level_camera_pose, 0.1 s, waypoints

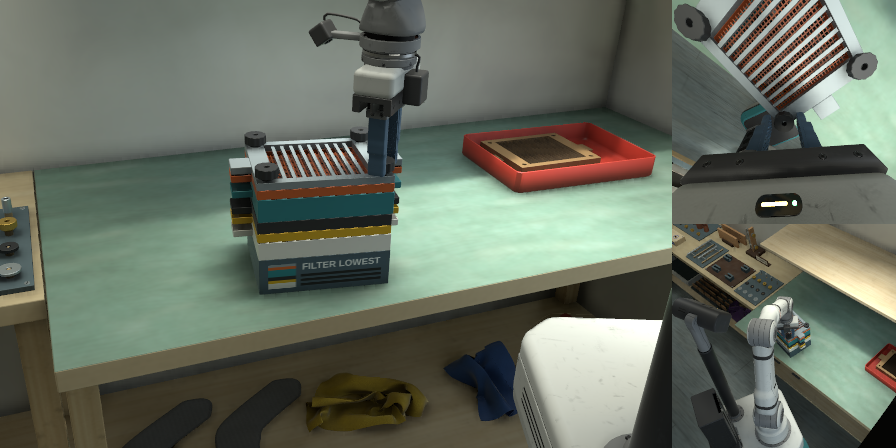R 67 329 842, 0 100 -1, 37 1 93, 35. Camera 1302, 1 45 90, 100 -3 0
R517582460500600499537501593035

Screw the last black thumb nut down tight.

R517582460501600500477501597035
